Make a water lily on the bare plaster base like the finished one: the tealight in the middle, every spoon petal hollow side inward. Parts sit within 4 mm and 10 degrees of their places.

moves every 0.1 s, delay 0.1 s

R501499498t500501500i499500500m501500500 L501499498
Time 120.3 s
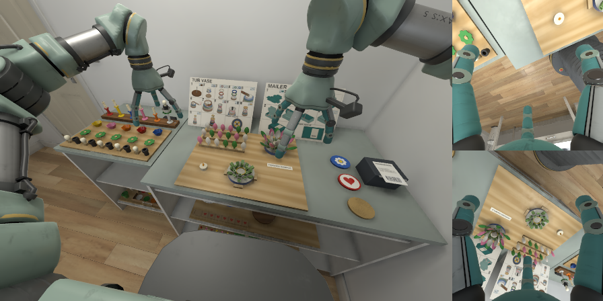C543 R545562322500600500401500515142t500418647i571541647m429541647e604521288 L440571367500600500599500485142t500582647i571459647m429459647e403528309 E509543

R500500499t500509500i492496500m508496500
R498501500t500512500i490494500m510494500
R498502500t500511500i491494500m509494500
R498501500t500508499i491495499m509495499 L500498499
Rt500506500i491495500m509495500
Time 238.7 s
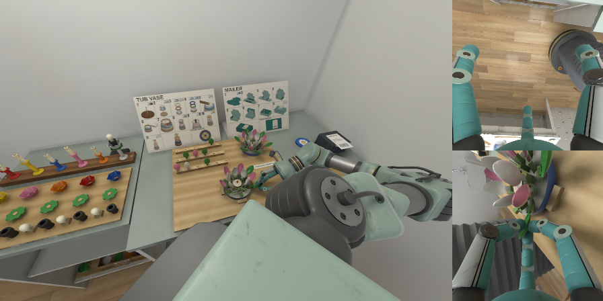C545 R537639332419553474557581486003t500488647i507504644m493504645e618583289 L347571242500600500563500578142t500582647i571459647m429459647e378527181 E449545

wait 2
Rt500509495i498495498m503495497
R501498499t500499500i499500500m501500500
Rt500498500i501501500m499501500
R502497499t500498500i503501500m497501500
R505495497t500497500i504502500m496502500
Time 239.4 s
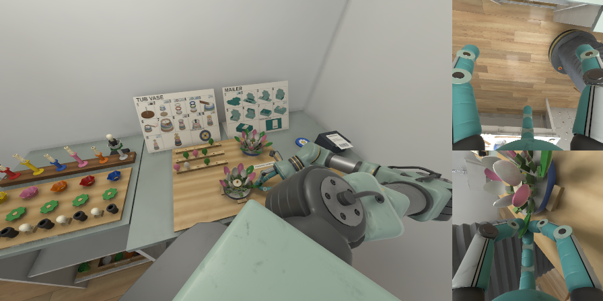C545 R538639332419553474557581486005t500486647i507505645m493505646e618583289 L347571243500600500563500578142t500582647i571459647m429459647e378527181 E449545

R509491496i504502500e502498493
R515487495i503501500m496502500
R517484497i503501501m496502501
R513482503502499499500i503501502
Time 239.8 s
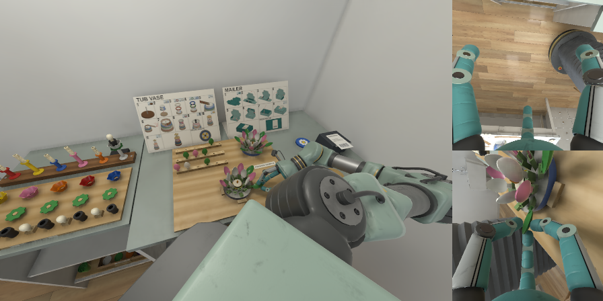C545 R540637331419553474557581486013t500483647i511507645m489507645e619582287 L347571242500600500563500578142t500582647i571459647m429459647e378527181 E449545

R506481512506498496500i503502502
R495479524511495492500m498501501
R487478535516492488500
R476477547519490484500e489476554
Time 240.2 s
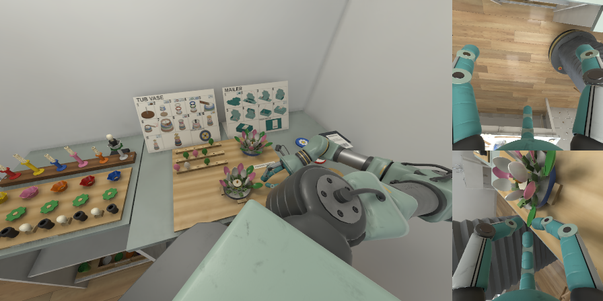C545 R543632334422557476560579491017t500483647i514508646m486508646e620577288 L347571243500600500563500578142t500582647i571459647m429459647e378527181 E449545

R468477556521488482500i501500500e481476566
R459478562521487481500e471474577
R454480565520487481500e460472583
R449484565518487482500e450472584
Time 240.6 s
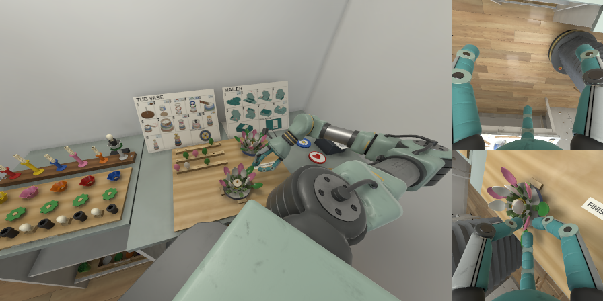C545 R534625351437575481573566516018t500483647i515509647m485509647e615569307 L347571243500600500563500578142t500582647i571459647m429459647e378527181 E449545

R445487564517486482500e441473581
R442491562516486482500
R440494560515485481500
R437499558515484481500
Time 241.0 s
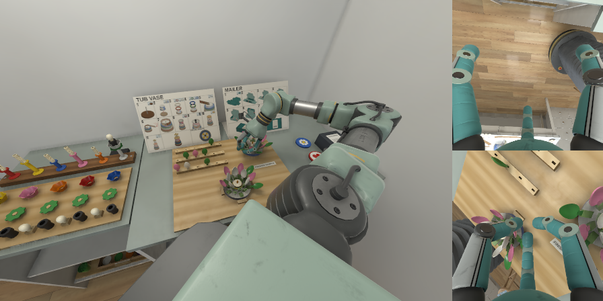C545 R518622372456589488581545538019t500483647i515509647m485509647e598561333 L347571242500600500563500578142t500582647i571459647m429459647e378527181 E449545

R435503555514483480500
R437507548513483479500e399480548
R440510542513483478500e397482538
R448512533511485480500e406487526
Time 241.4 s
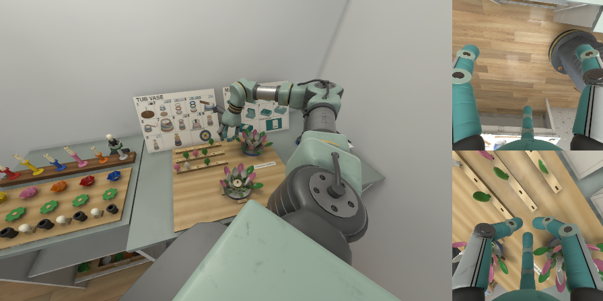C545 R498623390478597496579521558019t500483647i515509647m485509647e569554352 L347571242500600500563500578142t500582647i571459647m429459647e378527180 E449545

R457513525508487484500e420496516
R470514515505492490500
R481513509
R491509504
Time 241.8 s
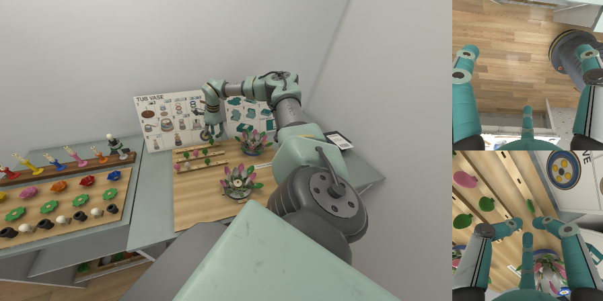C545 R484628400497600504571500571019t500483647i515509647m485509647e544551359 L348571242500600500563500578142t500582647i571459647m429459647e379527180 E449545

hold
R499501499
hold
hold
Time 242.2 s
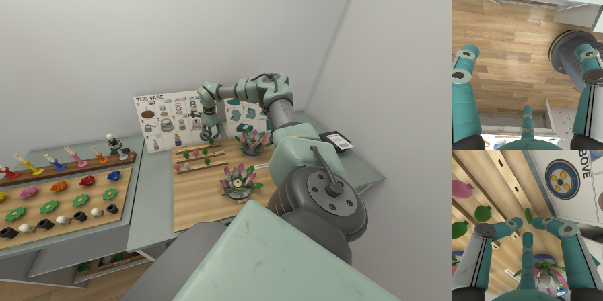C545 R481630401498600505570498571019t500483647i515509647m485509647e539552360 L347571242500600500563500578142t500582647i571459647m429459647e379527180 E449545

hold
R501505498502500500500
R501512498503500500500
R501518498
R500519499502500501500t500505500i496498500m504497500
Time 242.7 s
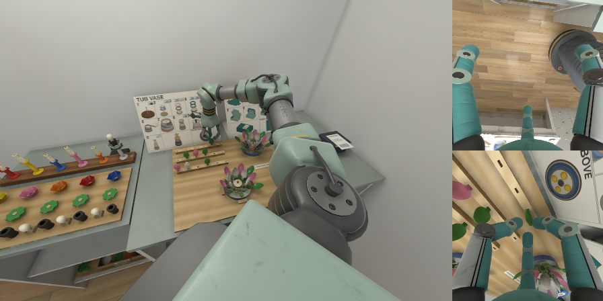C545 R482632401498600506570497571019t500483647i515509647m485509647e540553360 L347571242500600500563500578142t500582647i571459647m429459647e379527180 E449545

R500516499t500506500
R500511499t500506500i496498500m505497500
R500506499t500506500i495497500m505497500
Rt500506500i495497500m505497500
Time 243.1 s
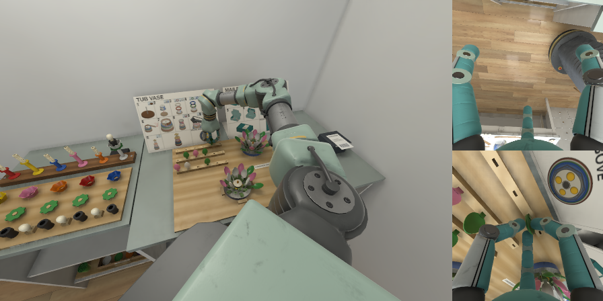C545 R481638401498600508570496571010t500488647i512507647m488507647e539556360 L347571242500600500563500578142t500582647i571459647m429459647e379527180 E449545

Rt500502499i499499499m501499499
Rt500505496i492496495m507497495
Rt500509494i486492491m513494492
R501498499t500513492i482490488m517492489
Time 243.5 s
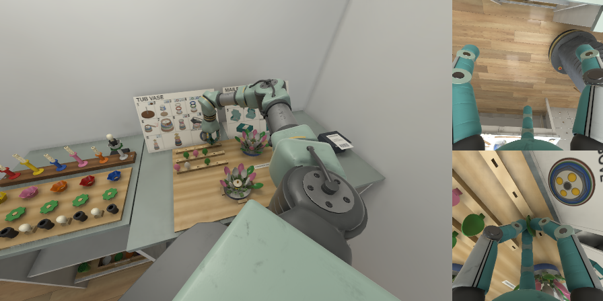C545 R481639402497600508570496571006t500491647i511507647m491505647e539557360 L347571242500600500563500578142t500582647i571459647m429459647e379527180 E449545

R501491498t500512494m515493491
R501484497t500511494i483489489
R501478495500502499500i484490489m514495491
R501476492499506498500
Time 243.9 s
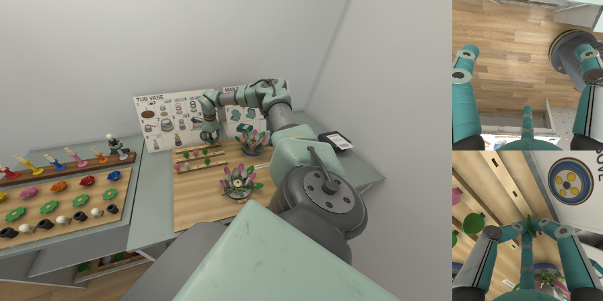C545 R481637401498600508570496571002t500493646i510506646m492503645e540556360 L347571242500600500563500578142t500582647i571459647m429459647e379527180 E449545

R500479487498515494500m515495492
R500483483497525491500
R499486476497536486500
R499488469497544482500
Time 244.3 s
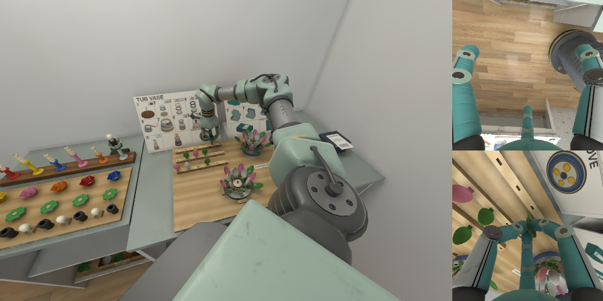C545 R481631398503600506578494562002t500493646i510506646m492503645e538552360 L347571242500600500563500578142t500582647i571459647m429459647e379527180 E449545

R499489460500550478500
R499491452503554476500i484489489m515496491
R500494446507555473500
R501496441510554472500
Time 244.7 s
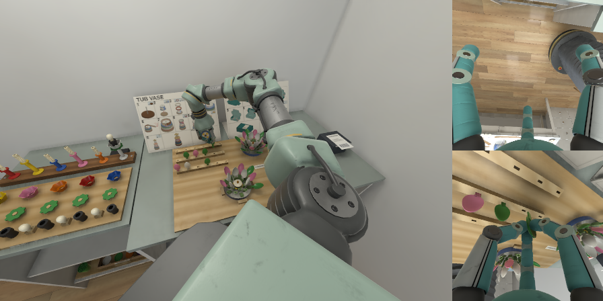C545 R482628387525597497596475516002t500493646i510506646m492503645e529549359 L347571242500600500563500578142t500582647i571459647m429459647e379527180 E449545

R501499440514552470500m515497492
R501503439517551469500
R502506441521549467500
R502509445523546467500
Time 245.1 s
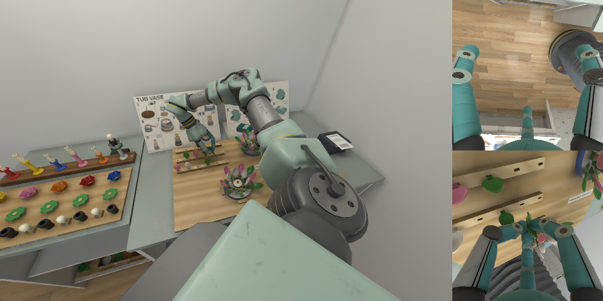C545 R483627368550586487575450458002t500493646i510506646m493504645e517549358 L348571242500600500563500578142t500582647i571459647m429459647e379527180 E449545

R502510452525542467500
R503511459525537468500
R504511467522530473500
R505512472518522478500
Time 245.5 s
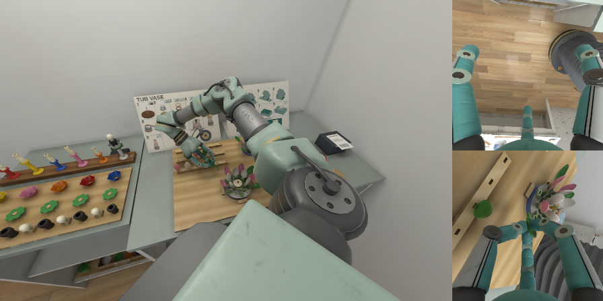C545 R484630352570568478525448418002t500493646i510506646m493504645e505555355 L348571242500600500563500578142t500582647i571459647m429459647e379527180 E449545

R508511480511513486500i483488488m515498492
R510511486506507493500
R509507492
hold
